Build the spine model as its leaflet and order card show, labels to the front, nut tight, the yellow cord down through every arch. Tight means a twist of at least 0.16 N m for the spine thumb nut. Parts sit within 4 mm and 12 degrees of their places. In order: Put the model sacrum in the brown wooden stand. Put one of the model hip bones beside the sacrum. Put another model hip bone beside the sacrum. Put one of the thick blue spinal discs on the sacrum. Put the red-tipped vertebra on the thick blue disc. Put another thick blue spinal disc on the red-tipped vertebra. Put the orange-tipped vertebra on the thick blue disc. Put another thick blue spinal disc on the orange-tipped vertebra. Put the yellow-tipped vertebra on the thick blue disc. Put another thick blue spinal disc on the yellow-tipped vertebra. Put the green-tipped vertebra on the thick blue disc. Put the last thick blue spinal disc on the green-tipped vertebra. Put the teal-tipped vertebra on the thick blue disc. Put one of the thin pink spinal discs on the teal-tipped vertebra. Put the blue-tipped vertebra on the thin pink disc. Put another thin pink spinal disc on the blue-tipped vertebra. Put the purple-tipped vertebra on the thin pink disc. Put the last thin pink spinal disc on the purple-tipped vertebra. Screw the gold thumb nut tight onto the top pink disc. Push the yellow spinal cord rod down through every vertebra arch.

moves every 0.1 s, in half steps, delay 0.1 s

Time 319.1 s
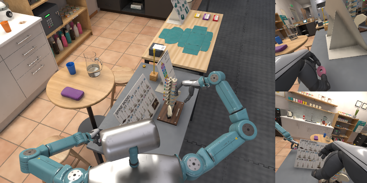C544 R550709453460588475433491574048t515515625i524578626m506578625e610702389 L428795442543590496488501401020t517478607i517430608m506456565e359722371

L532400488499546502500e501454507
L533398486498548499500m500499499
L536388486499552497500
L536380486498556499500
L535378487498556499500
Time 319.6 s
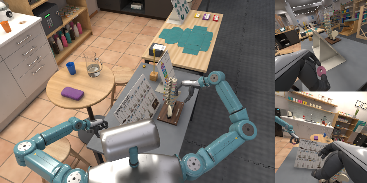C544 R550709453460588475433491574048t515515625i524578626m506578625e610702389 L437765437536590477445500416021t517478607i517430608m506455563e361708375

L531390490498548499500e525468537
L525410491498540499500e526468535
L520432493500530500500
L514456496500520500500
L506476497500512500500
